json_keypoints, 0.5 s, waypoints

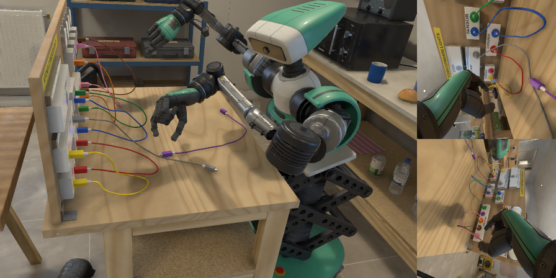R 556 -264 183, 66 -25 -71, 35 94 0, 18, tips 15 24 124, 16 70 126, 6 43 74, -10 40 66, -21 39 60. L 576 207 105, 28 72 -64, -96 19 -22, 18, tips 15 -24 124, 15 -70 125, 6 -44 74, -10 -40 66, -22 -39 59. Base. Camera 715 1016 569, -26 -83 -50, -96 25 9
{"right": {"points": [476.9, -233.8, 268.1, 549.4, -281.4, 183.0, 562.6, -246.2, 182.8], "thumb": [14.9, 24.0, 124.4], "index": [15.6, 70.0, 125.6], "middle": [6.0, 43.2, 74.0], "ring": [-9.7, 40.1, 65.7], "little": [-21.2, 38.8, 59.6]}, "left": {"points": [541.6, 120.4, 181.8, 557.2, 210.1, 101.3, 593.8, 203.0, 109.5], "thumb": [15.4, -23.7, 124.4], "index": [15.1, -70.2, 125.4], "middle": [6.5, -43.6, 73.7], "ring": [-10.0, -40.2, 65.7], "little": [-21.7, -39.1, 59.2]}, "base": [0.0, 0.0, 0.000]}

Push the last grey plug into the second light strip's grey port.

{"right": {"points": [476.9, -234.0, 267.8, 549.2, -281.9, 182.7, 562.7, -245.9, 182.6], "thumb": [14.8, 23.9, 124.4], "index": [15.5, 69.7, 125.6], "middle": [6.0, 43.3, 74.0], "little": [-21.3, 39.1, 59.0]}, "left": {"points": [539.3, 129.3, 153.2, 491.2, 211.9, 78.2, 526.2, 226.4, 81.4], "thumb": [15.3, -23.9, 124.4], "index": [15.0, -69.9, 125.4], "middle": [6.5, -43.7, 74.0], "little": [-21.5, -39.1, 59.3]}, "base": [-0.1, 0.0, 0.000]}
